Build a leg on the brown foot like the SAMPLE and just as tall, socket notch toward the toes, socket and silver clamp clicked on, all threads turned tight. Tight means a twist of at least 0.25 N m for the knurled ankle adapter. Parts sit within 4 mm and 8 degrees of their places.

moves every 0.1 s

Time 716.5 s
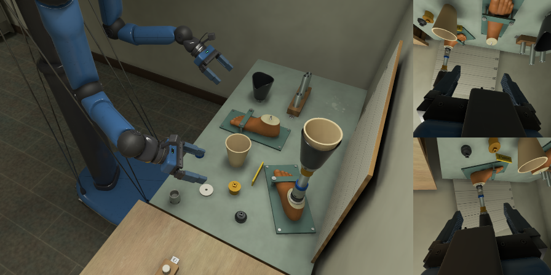C548 R496694392586551505495499600094e398669453 L518695508573553456552499585094e400669560

hold
B503503499
B509512497
B518524493
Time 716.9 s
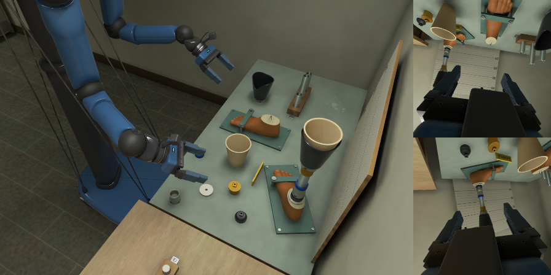C548 R497694394586551505495499600094e400669455 L519694509573553456553499585094e401669561

B526535490
B533543488
B536547487
B535546487
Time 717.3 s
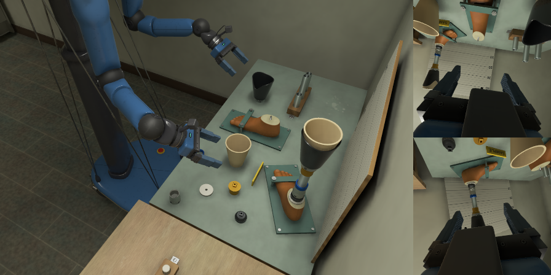C548 R510694409586551501499500600094e413669471 L537695523571553453556500583094e418669577

B532542488
B527535489
B520526492
B511515495
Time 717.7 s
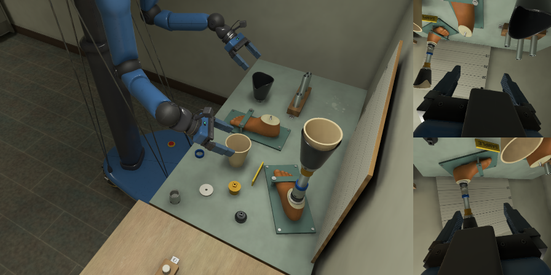C548 R520694419586552499502500600094e425669485 L550695532569553451558500581094e434669591

hold
hold
hold
hold
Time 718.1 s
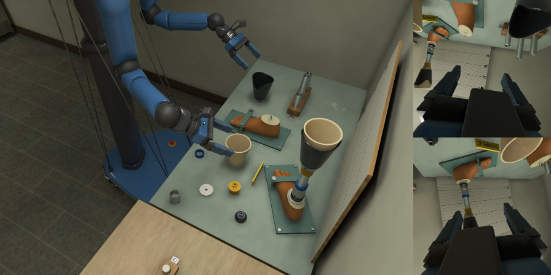C548 R518694418586551499502499600094e426669486 L548694531569553451558499581094e435669592

hold
hold
hold
hold
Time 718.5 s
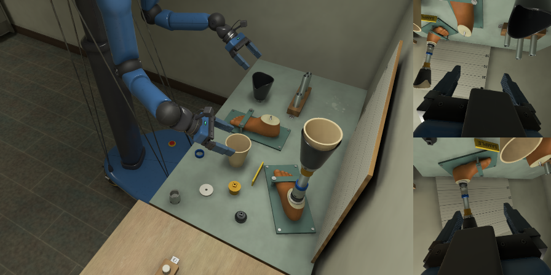C548 R519694419586551499502499600094e426669486 L549695532569553451558499581094e435669592

hold
hold
R500500500481488500500
R501500501461477501500
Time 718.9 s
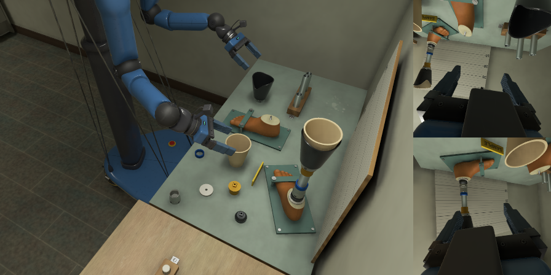C548 R519694418586551499490519598094e426669486 L549695532569553451558499581094e435669592

R500500500454473501500
R500499500453472501500
R500499500453472501500
R499500500453473501500
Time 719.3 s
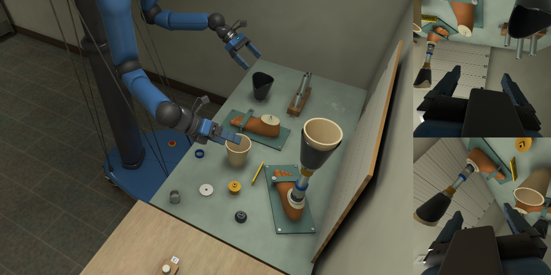C548 R519694418586551499457574551094e426669486 L549695532569553451558499581094e435669592

R499500500454473501500
R500500500454472502500
R501500500454472502500
R501500500456474501480
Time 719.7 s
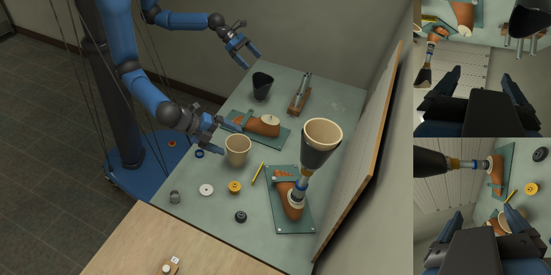C548 R519694418586552499450582473094e426669486 L549695532569553451558499581094e435669592

R501502499471485503500
R503506497486497506500
R507513495492502509500
R510520494491504511500
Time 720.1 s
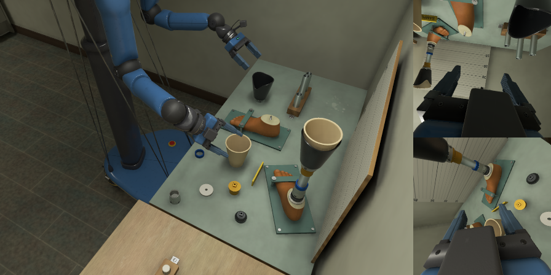C548 R521699416580559491445567451074e426669486 L549695532569553451558499581094e435669592

R508525496490505512500
R505529498490506512500
R499532499490507512500
R492534501490507511500
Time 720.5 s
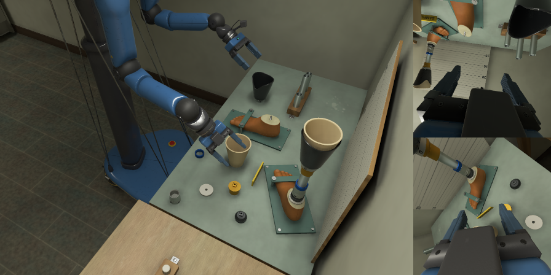C548 R523712415567570474429548448074e425669485 L549695532569553451558499581094e435669592

R485536503490507511500
R480536503489508511500
R474537503488508511500
R470537503488507511500
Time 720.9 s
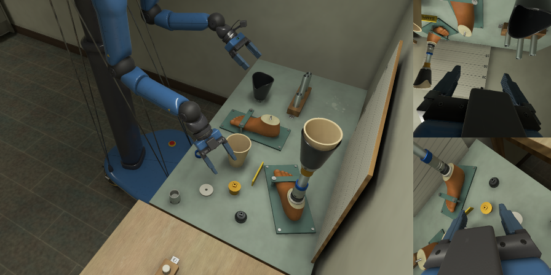C548 R513728417551574455417526450074e420669488 L549695532569553451558499581094e435669592

R466537502489506511500
R466535499490506510500
R470534497490505509500
R476531496491504509500
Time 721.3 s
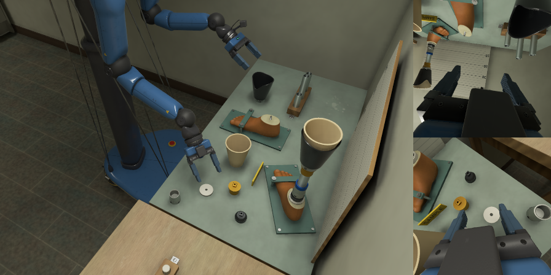C548 R499744416536572440411507454074e416668489 L549695532569553451558499581094e435669592

R486523496494503506500
R496514496497502503500
R499507498499501502500
hold
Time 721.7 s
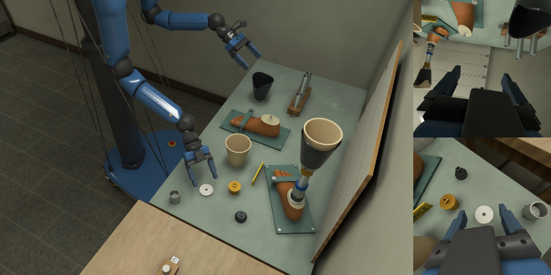C548 R497749415531571436410500456074e418669487 L549695532569553451558499581094e435669592

R500499500
hold
hold
hold
R501509496
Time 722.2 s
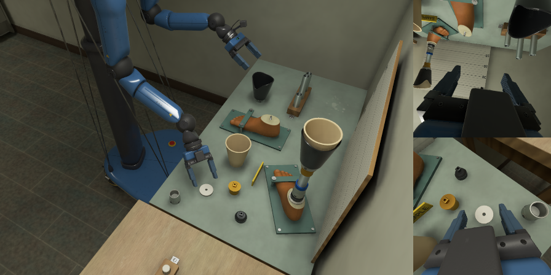C548 R497749415531571436410500456074e419669487 L549695532569553451558499581094e435669592

R503517493
R504522493
R503523494
R502517495
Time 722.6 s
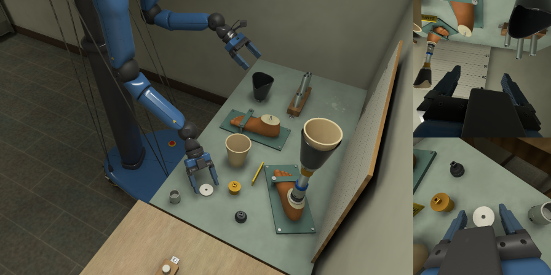C548 R498758412531571436410500456074e425669484 L549695532569553451558499581094e435669592

R501509497
hold
R499501501
R499500501500500500460
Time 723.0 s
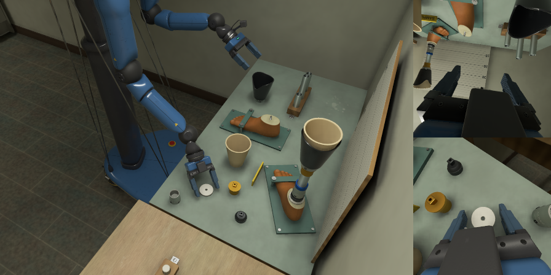C548 R499761411531571436410500456074e428670482 L549695532569553451558499581094e435669592

R500500500500500500460
R500500500500500500460
R500500500
R500500500500500500460
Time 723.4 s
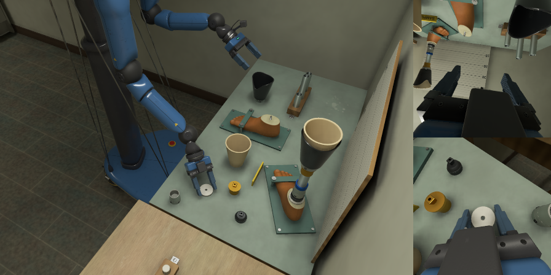C548 R499761411531571436410500456053e428670482 L549695532569553451558499581094e435669592

R500500500500500500490
R500497500500500500490
R501486500500500500490
R502474502500498500500
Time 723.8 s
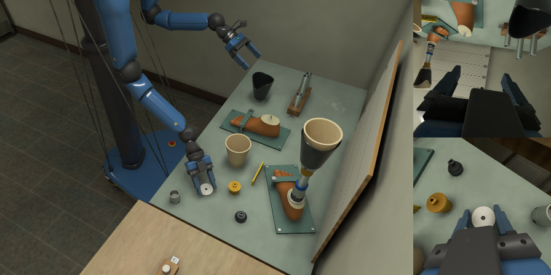C548 R499758411531571436410500456052e426669483 L549695532569553451558499581094e435669592

R507461507500495500500
R512452512500493500500
R519451518500491500500
R524454523500489500500
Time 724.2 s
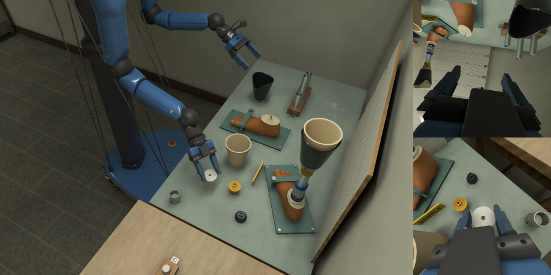C548 R504739417537571440415500448052e417669488 L549695532569553451558499581094e435669592

R529459527500488500500
R532463531501487500500
R534468534501487500500
R536473536500487500500
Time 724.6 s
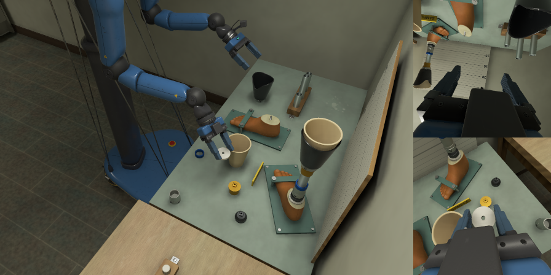C548 R517723430547572449426500433052e415668486 L549695532569553451558499581094e435669592

R538477538500486500500
R539481540500486500500
R539486542500486500500
R539489543500486500500
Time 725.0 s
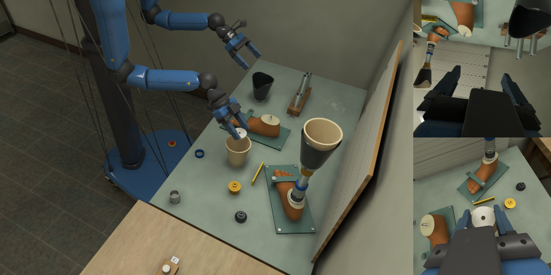C548 R534714448557571459442500419052e421669482 L549695532569553451558499581094e435669592

R540493543501486499500
R540496543501486499500
R540500543500486500500
R539505543500486500500
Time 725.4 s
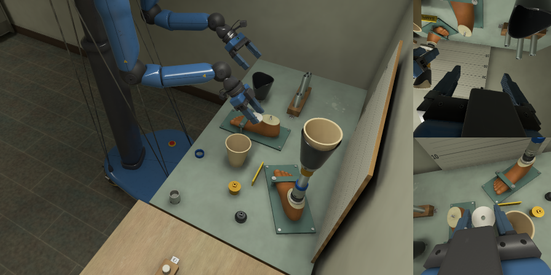C548 R551712467564571472460500408052e433669481 L549695532569553451558499581094e435669592

R539510542500485499500
R537515541500485499500
R532522536501484500500
R526527530501485500500
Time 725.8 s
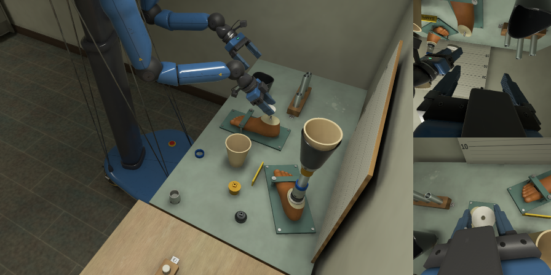C548 R567719485569571487482500402052e447668483 L549695532569553451558499581094e435669592

R515525517500489500500
R505519506500494500500
R500510500
hold
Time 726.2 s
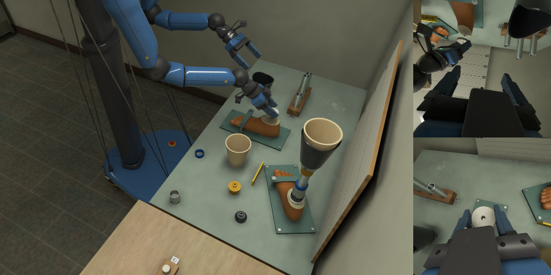C548 R571727489570571495492500400052e452667484 L549695532569553451558499581094e435669592

hold
R500500500
hold
R500502500
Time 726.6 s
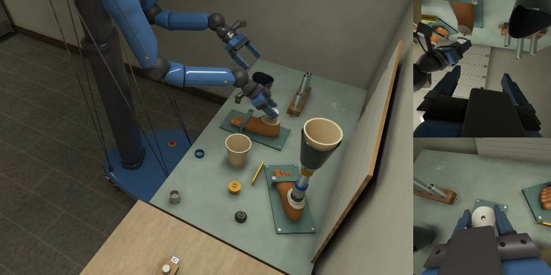C548 R571727489570571495492500400052e452667484 L549695532569553451558499581094e435669592

R499504500
R498505501
R498506501
R498506501
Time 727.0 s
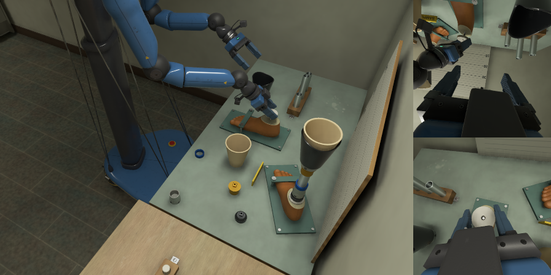C548 R570730490570571495492500400052e453667484 L549695532569553451558499581094e435669592

R499505501
R499504501
R500503500
R500503500
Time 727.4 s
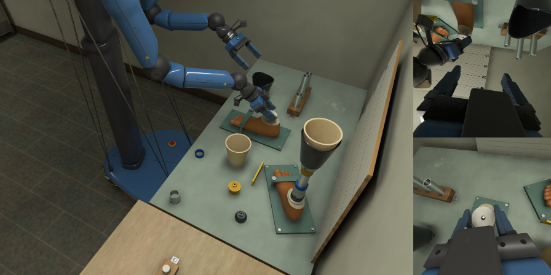C548 R570732490570571495492500400052e453666484 L549695532569553451558499581094e435669592

R500503500
R501503500
R501504500500500500500
R501505500
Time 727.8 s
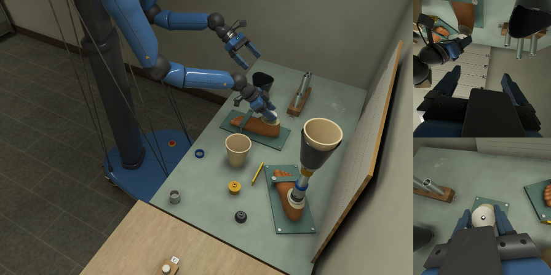C548 R570732490571570494492500400052e453666484 L549694532569553451558499581094e435669592

R501507500
R502501500
hold
hold
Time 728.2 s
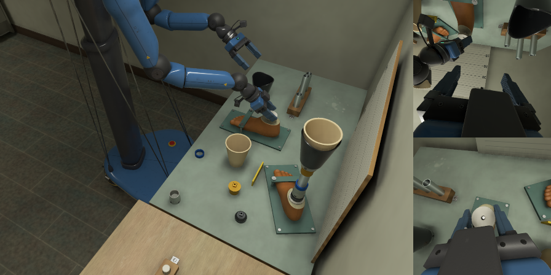C548 R571733490571571494492500400052e454666484 L549695532569553451558499581094e435669592

hold
hold
hold
R500496500
